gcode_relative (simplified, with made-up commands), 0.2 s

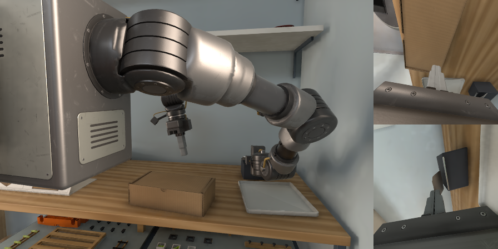R 762 -390 119, 98 18 -13, -12 -2 -99, 0. L 542 -150 174, -1 -21 -98, 100 -5 0, 0. Base. Camera -276 -411 365, 95 29 -10, 29 -96 0

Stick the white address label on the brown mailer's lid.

T1 G91 G1 X-38.0 Y6.5 Z3.7 A0.0 B0.1 C-1.8 S0.0
